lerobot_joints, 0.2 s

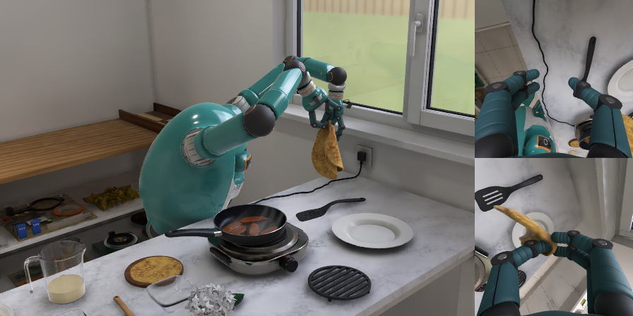R joints 136 68 -64 113 -85 86 -124, 497 -68 1145, 52 24 -82, 74 33 58, 0, tips 0 -10 130, 12 4 131, -12 4 131. L joints 147 79 -104 104 -58 88 1, 470 225 1020, -5 -5 -100, 66 -75 0, 45, tips 0 32 145, 12 -30 146, -12 -30 146. Torso joints 388. Base. Camera 677 -1926 1662, -26 91 -32, 97 26 -3
{"right_j1.pos": 135.7, "right_j2.pos": 67.5, "right_j3.pos": -64.0, "right_j4.pos": 113.3, "right_j5.pos": -84.8, "right_j6.pos": 85.9, "right_j7.pos": -123.6, "right_grip.pos": 0, "right_thumb_x.pos": 0.0, "right_thumb_y.pos": -9.6, "right_thumb_z.pos": 129.6, "right_index_x.pos": 11.5, "right_index_y.pos": 4.2, "right_index_z.pos": 131.2, "right_middle_x.pos": -11.5, "right_middle_y.pos": 4.3, "right_middle_z.pos": 131.0, "left_j1.pos": 146.6, "left_j2.pos": 79.1, "left_j3.pos": -104.3, "left_j4.pos": 104.5, "left_j5.pos": -58.4, "left_j6.pos": 87.6, "left_j7.pos": 1.4, "left_grip.pos": 36, "left_thumb_x.pos": 0.0, "left_thumb_y.pos": 31.8, "left_thumb_z.pos": 145.3, "left_index_x.pos": 11.5, "left_index_y.pos": -30.3, "left_index_z.pos": 146.4, "left_middle_x.pos": -11.5, "left_middle_y.pos": -30.4, "left_middle_z.pos": 146.3, "t1.pos": 387.5, "forward.pos": 0.0, "left.pos": 0.0, "turn_left.pos": 0.0}

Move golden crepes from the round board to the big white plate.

{"right_j1.pos": 133.9, "right_j2.pos": 66.0, "right_j3.pos": -65.9, "right_j4.pos": 106.2, "right_j5.pos": -87.1, "right_j6.pos": 86.9, "right_j7.pos": -126.0, "right_grip.pos": 0, "right_thumb_x.pos": 0.0, "right_thumb_y.pos": -4.5, "right_thumb_z.pos": 126.6, "right_index_x.pos": 11.5, "right_index_y.pos": -0.7, "right_index_z.pos": 128.3, "right_middle_x.pos": -11.5, "right_middle_y.pos": -0.5, "right_middle_z.pos": 128.2, "left_j1.pos": 146.6, "left_j2.pos": 79.2, "left_j3.pos": -104.3, "left_j4.pos": 104.5, "left_j5.pos": -58.4, "left_j6.pos": 87.6, "left_j7.pos": 1.4, "left_grip.pos": 36, "left_thumb_x.pos": 0.0, "left_thumb_y.pos": 31.5, "left_thumb_z.pos": 145.3, "left_index_x.pos": 11.5, "left_index_y.pos": -30.1, "left_index_z.pos": 146.8, "left_middle_x.pos": -11.5, "left_middle_y.pos": -29.8, "left_middle_z.pos": 146.2, "t1.pos": 387.5, "forward.pos": 0.0, "left.pos": -0.1, "turn_left.pos": 0.0}
